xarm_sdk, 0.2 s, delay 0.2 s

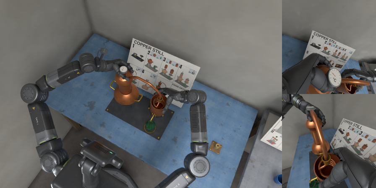R 601 -63 208, -53 34 -78, 60 79 -7, 87, tips 15 -7 124, 21 95 125, 4 96 126, -13 93 121, -28 91 109. L 621 129 314, 1 -88 -47, -90 -21 38, 52, tips 16 -10 124, 21 -71 125, 4 -82 126, -12 -84 122, -27 -88 109. Base. Camera 146 -206 1294, 38 21 -90, 49 -87 0
right.set_servo_cartesian([601.4, -63.3, 207.7, -174.8, -38.8, 139.5])
right.set_gripper_position(773)
right.move_thumb(14.7, -6.7, 124.3)
right.move_index(21.1, 95.5, 125.3)
right.move_middle(3.7, 95.7, 125.6)
right.move_ring(-12.9, 93.2, 121.4)
right.move_little(-27.8, 90.6, 108.6)
left.set_servo_cartesian([621.4, 128.7, 313.9, 141.1, -52.8, -44.1])
left.set_gripper_position(458)
left.move_thumb(15.8, -9.8, 124.3)
left.move_index(21.1, -71.4, 125.1)
left.move_middle(3.9, -81.9, 126.4)
left.move_ring(-12.5, -84.2, 122.1)
left.move_little(-27.2, -87.7, 109.2)
base.move(0.0, 0.0, 0.0)

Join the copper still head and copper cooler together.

right.set_servo_cartesian([601.3, -63.5, 208.7, -174.8, -38.8, 139.5])
right.set_gripper_position(644)
right.move_thumb(14.5, 29.8, 126.5)
right.move_index(19.6, 66.2, 124.3)
right.move_middle(4.7, 79.5, 124.4)
right.move_ring(-11.3, 84.8, 121.6)
left.set_servo_cartesian([621.3, 128.7, 309.4, 141.0, -52.7, -44.0])
left.set_gripper_position(328)
left.move_thumb(14.8, -19.8, 124.3)
left.move_index(20.9, -69.8, 124.7)
left.move_middle(4.9, -71.4, 123.9)
left.move_ring(-12.0, -81.2, 121.8)
left.move_little(-28.1, -87.0, 109.2)
base.move(0.0, -0.1, 0.0)
